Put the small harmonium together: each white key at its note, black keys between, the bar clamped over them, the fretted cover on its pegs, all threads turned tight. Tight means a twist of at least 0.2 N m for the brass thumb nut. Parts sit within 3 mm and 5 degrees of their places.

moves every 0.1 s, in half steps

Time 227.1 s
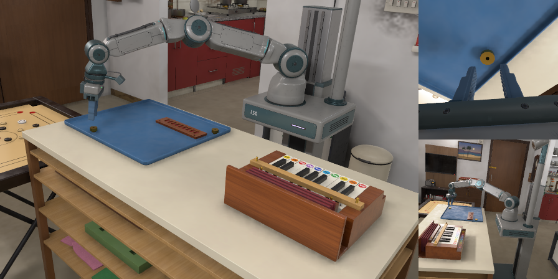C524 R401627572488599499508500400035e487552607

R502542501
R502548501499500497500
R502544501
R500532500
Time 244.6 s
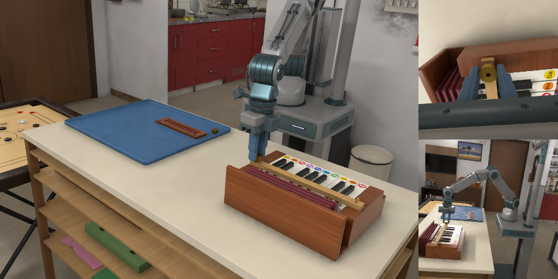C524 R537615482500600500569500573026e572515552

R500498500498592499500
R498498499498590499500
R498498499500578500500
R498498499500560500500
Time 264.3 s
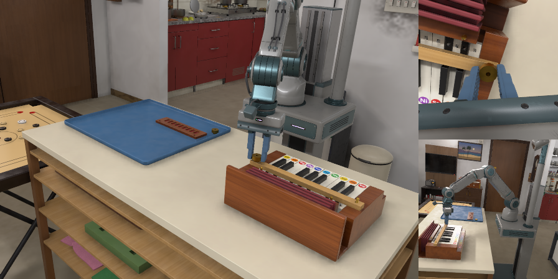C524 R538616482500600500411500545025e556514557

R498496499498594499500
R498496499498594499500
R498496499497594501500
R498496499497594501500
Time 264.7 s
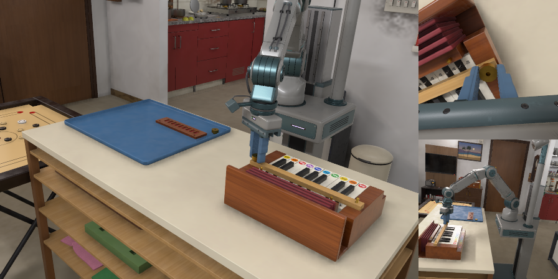C524 R538616482500600500461499592025e561514555

R498496499497590501500
R500498500498580499500
R499498502498568499500
R499498502498550499500
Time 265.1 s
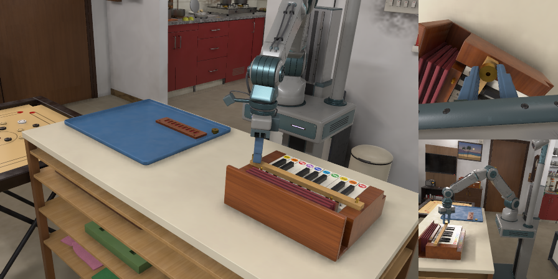C524 R538616482500600501512499599025e566515554

R499496502497538501500
R499496502499532502500
R499496502500532500500
R499496502500532500500
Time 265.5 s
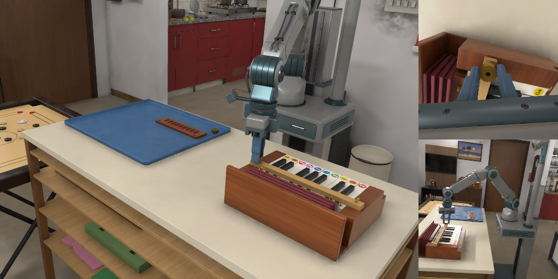C524 R538616482500600500538500592025e568515553

R499496502500532500500
R499496502500532500500
R499496502500532500500
R499496502500532500500
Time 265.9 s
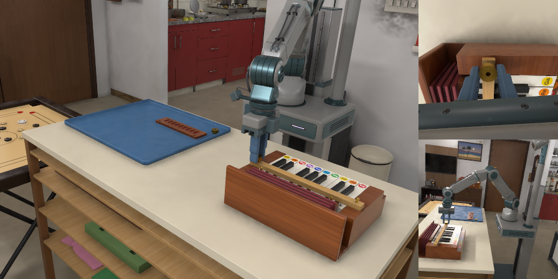C524 R538616482500600500559500581025e570515552

R499496502498534499500
R499496502498534499500
R499496502500530500500
R499496502500524500500
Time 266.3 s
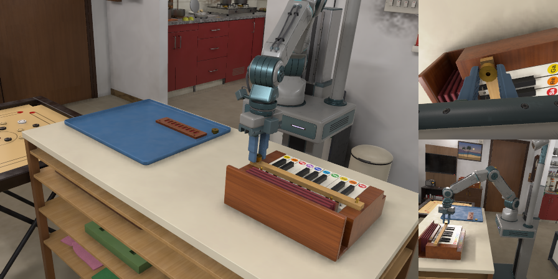C524 R538616481500600500577500564025e572516552

R499500502500494500500
hold
R500500500
hold
hold
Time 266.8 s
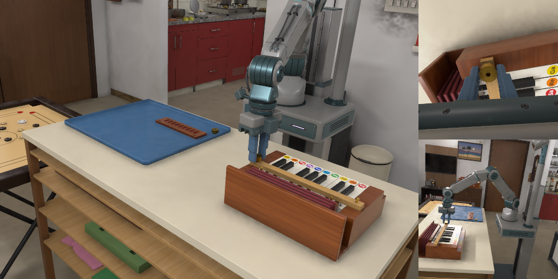C524 R538616482501600500575500566025e572516552

R500500500500500500510
hold
hold
hold
R500496500
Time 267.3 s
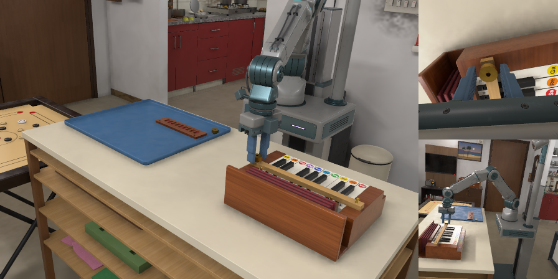C524 R538616482501600500575500566035e572516552

R500486500
R502474501
R501456503
R501446503
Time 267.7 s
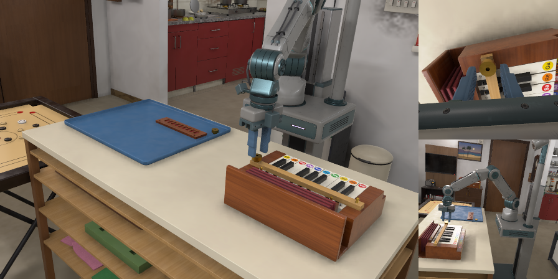C524 R538610482500600500575500566035e572514554

R500454500
R500472500
R500486500
hold
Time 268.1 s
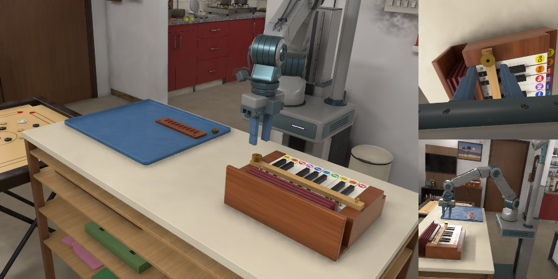C524 R538603482501600500575500567035e572511556

hold
hold
B496500495
B487500482
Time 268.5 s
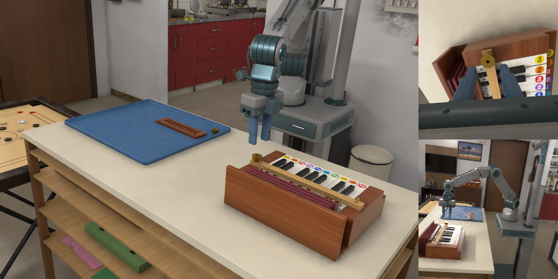C524 R537603483501600500575499566035e572511556

R499498502 B475501464
B464502448
R497498505 B456502438
B453503436
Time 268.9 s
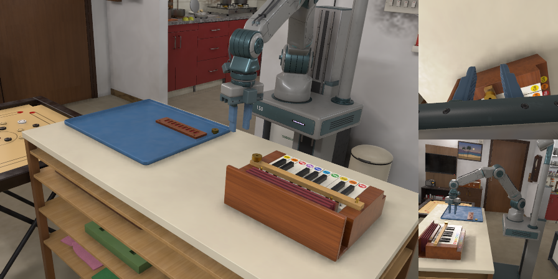C524 R525603505501600500585499553035e571511569

B454503437
R498500499 B460502444
B469501458
R501502496 B480501474
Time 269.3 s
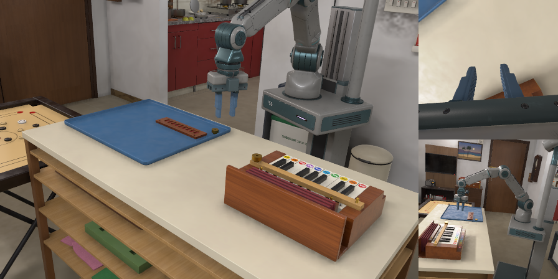C524 R517603526501600500592500540035e573511586

R501502496 B491500491
R501500496 B492500510
B482500529
R506498499 B469499545
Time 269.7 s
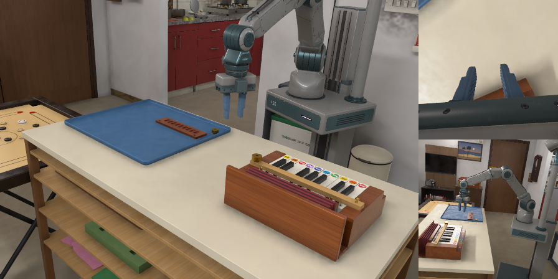C524 R527603526501600500590499543035e578511588

B459498559
R504498499 B454497566
B453497567
R501498503500498500500 B456497562
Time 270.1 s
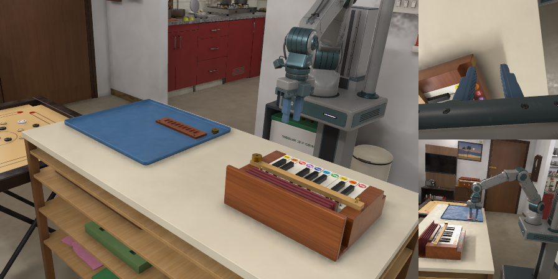C524 R571603523501600500580500560035e608512593

B462498552
R497502501500500500500 B472499538
R496502500 B485499520
R494502499 B498500509
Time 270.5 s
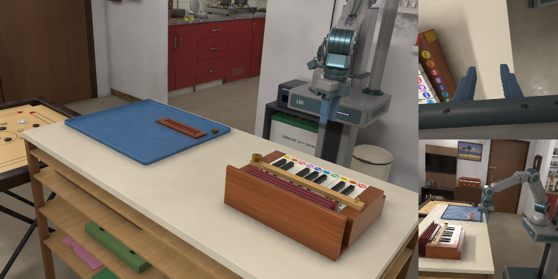C524 R594603525500600500574500568035e627511600

R491502499 B512500514
R497502498 B524500532
B534501551
B541502563
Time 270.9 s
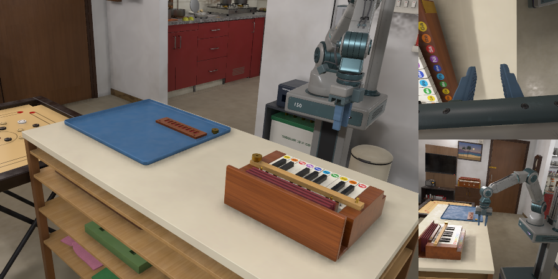C524 R600603515501600500568500573035e627512592

R503500500 B545503568
B545503566
B541502559
B533501548
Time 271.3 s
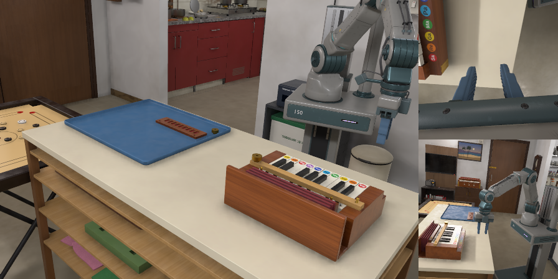C524 R624603492500600500551499586035e634512575

B523501533
B511500516
R497498503 B507500495
B514500476
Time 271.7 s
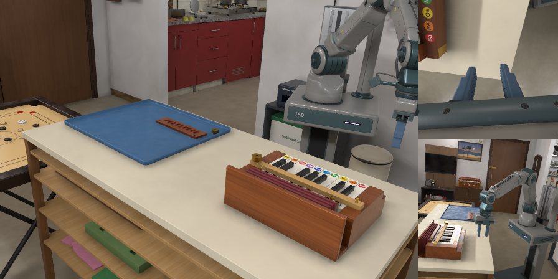C524 R628603488500600500548500588035e636512569

R493500498 B527499458
R493504495 B537498444
B544498436
R497500500 B546497435
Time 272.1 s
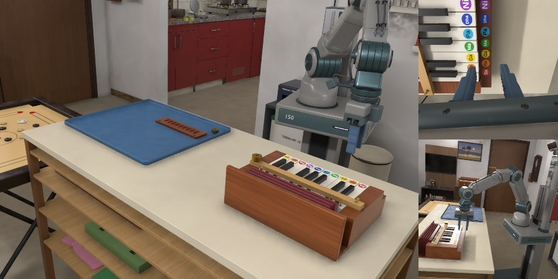C524 R592603474500600500562500579035e617511555

R500500500500502500500 B545497437
B539498444
B530499459
B519499475
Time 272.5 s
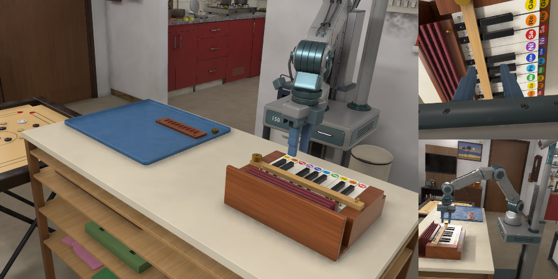C524 R558603467501600500574499567035e594511542

R504498500
R504498500500498500500
hold
hold
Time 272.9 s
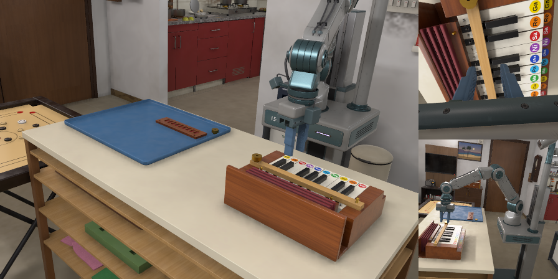C524 R558603467501600500574499568035e591512541

hold
hold
R494500517500498500500 B500500500
R484500537500496500500
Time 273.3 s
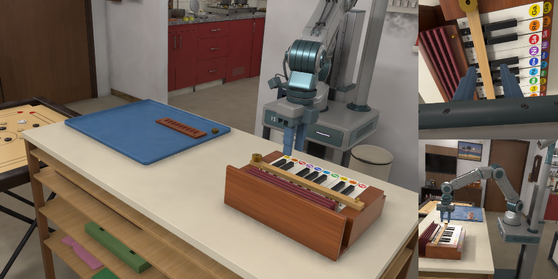C524 R557603469501600500573499568035e591511542

R472498567500494500500
R463498593500492500500
R456500607500490500500
R455500613500490500503
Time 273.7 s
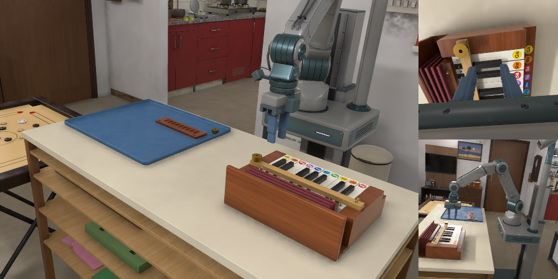C524 R550603486500600500569500572035e589502553

R454502615500490500500
R454504615502488501500
R455510613502488501500
R456516612502490501500
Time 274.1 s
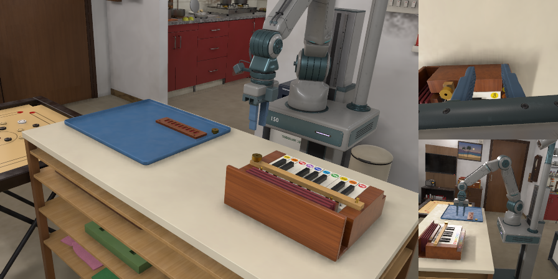C524 R539604511500600500563500578038e585493566

R456522612500490500500
R456528612501490498500
R454532611503490499500
R455534609502490501500
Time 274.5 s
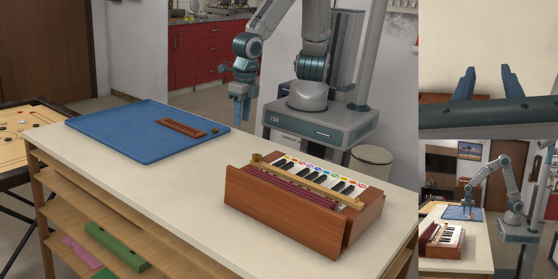C524 R528611538500600500555500583038e579490575

R457534610502490501500
R457534610502490501500
R455534609502490501500
R455534609500490500500
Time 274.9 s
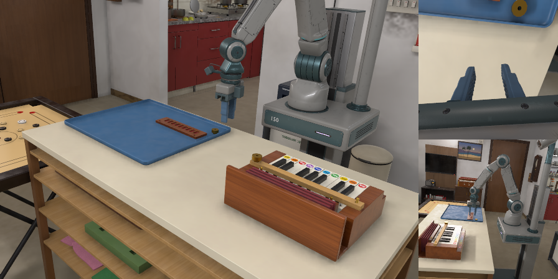C524 R519618561500600500549500587038e571490580

R458532608500490500500
R462530599502490501500
R473522573502492501500
R481514545
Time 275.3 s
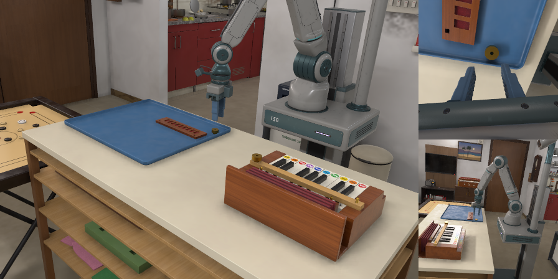C524 R511624580500600500543500590038e561492585

R491506522
hold
R500500500
hold
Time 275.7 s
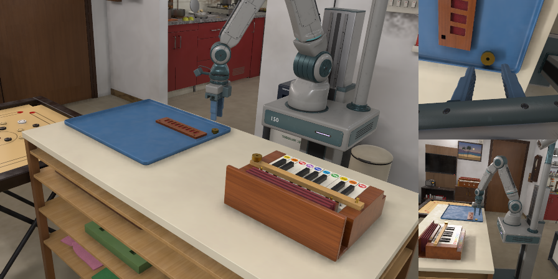C524 R511625582500600500543500590038e560493586

R500502500500498500497
R498512499
R497524501500500500500
R497538501
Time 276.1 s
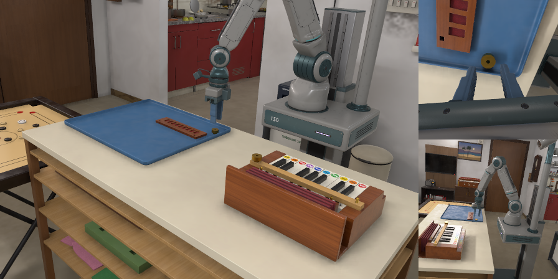C524 R510628582500600500543500590035e557494585

R497548501
R497546501
R499536502
R500524500500500500500
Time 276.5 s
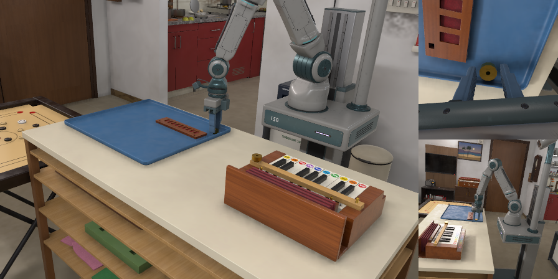C524 R510637582500600500543500590035e549499583

R501514498
R500506500
hold
hold
hold
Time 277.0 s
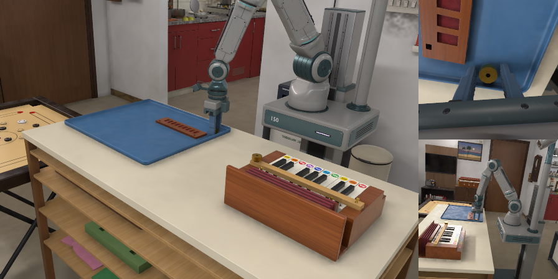C524 R510639582500600500543500590035e548500583

R500500500500500500465
hold
hold
hold
R500498500
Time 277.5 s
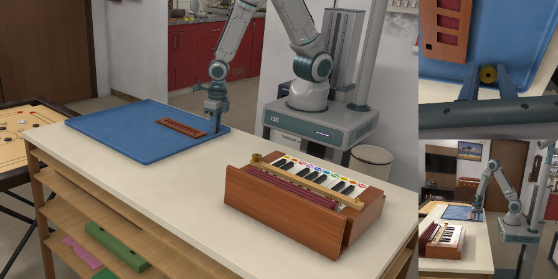C524 R510639582500600500543500590026e547500583

R500486500
R502472497500498500500
R511454479500482500500
R524442454500464500500
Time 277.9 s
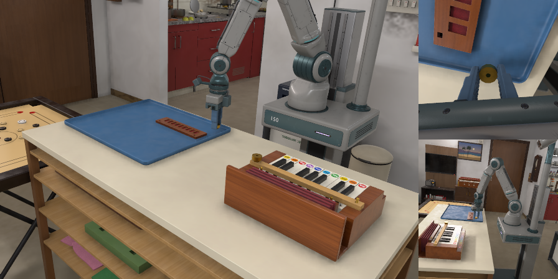C524 R511633580500600500538500593026e553497583

R541444424502442501500
R552454403500424500500
R557460394501416498500
R557460394501414498500
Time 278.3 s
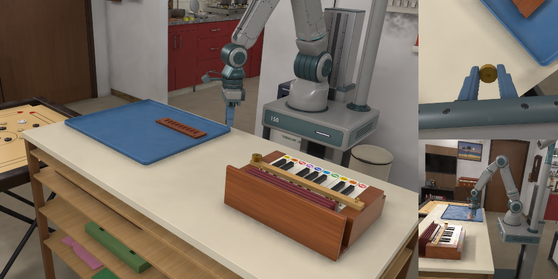C524 R521622561500600500486500599026e567491583

R556460391500416500500
R555460393500416500500
R555460393500416500500
R557462394500416500500
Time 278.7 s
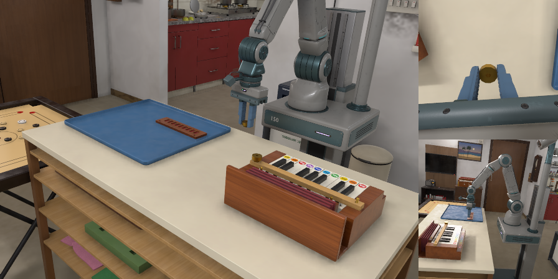C524 R535612535499600501424499565026e574489581

R558464392498416499500
R558468392498414499500
R559478391500412500500
R559486388500412500500
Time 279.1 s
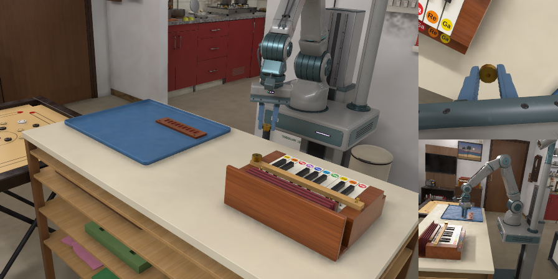C524 R548606511500600500400500504026e576491575

R559494388500412500500
R559498388500412500500
R560500389500412500500
R561500387500412500500
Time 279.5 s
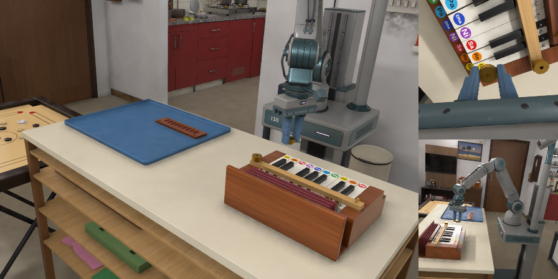C524 R561606487500600501419500441026e573498562

R560500389498410499500
R560500389498410499500
R560500389497412501500
R561500387499412502500
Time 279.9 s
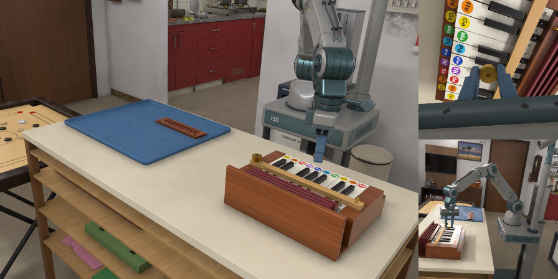C524 R575606463500600500474500403026e571511547

R560500389499410502500
R558502390500412500500
R555504398498420499500
R548510412497430501500
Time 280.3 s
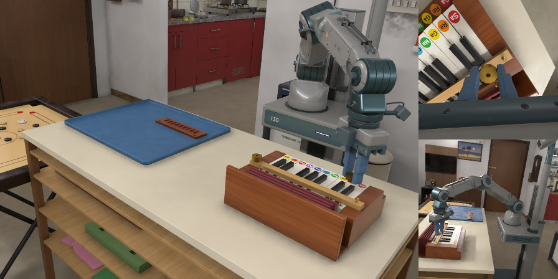C524 R587606440501600501536500407026e576532529

R527516449497458501500
R509520482500486500500
R498510499
R500502500498500499500
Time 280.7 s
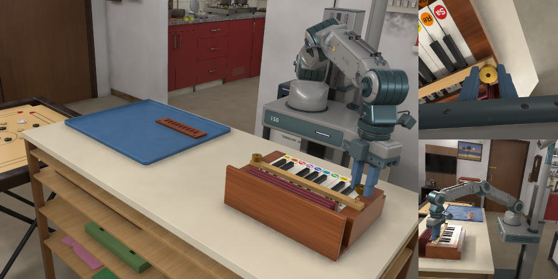C524 R589610436501600500547500412026e581542523

hold
hold
R499500502
hold
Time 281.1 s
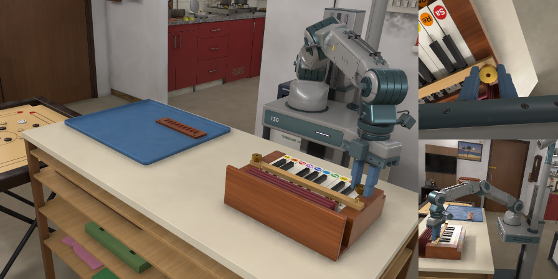C524 R589610436501600500547499412026e580541523

R497502501
R498506499502500501500
R497510501
R499510502
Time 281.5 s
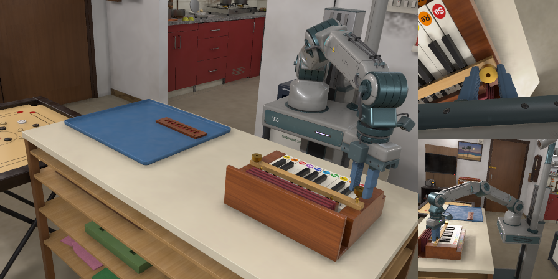C524 R589611436501600501547500412026e580542523

R497510501
R499510502
R500510500
R500510500
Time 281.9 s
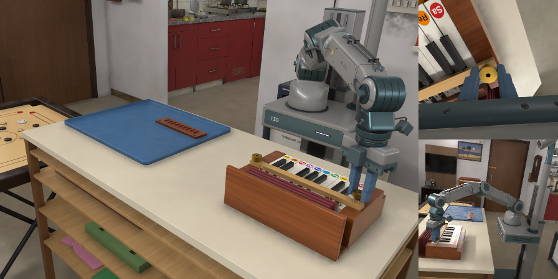C524 R589613436501600501547500412026e580543523

R500510500
R500508500
hold
R500502500
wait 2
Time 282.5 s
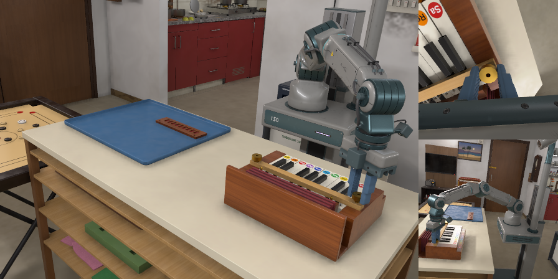C524 R589615436501600501547500412026e580543522

R500502500500508500507
R500502500500520500500
R500502500499544502500
R500502500499572502500
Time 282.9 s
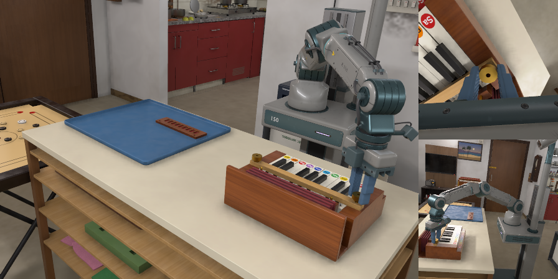C524 R589615436500600500524500403026e581543522

R500502500500588500500
R499502502500592500500
R499502502500594500500
R499502502500594500500
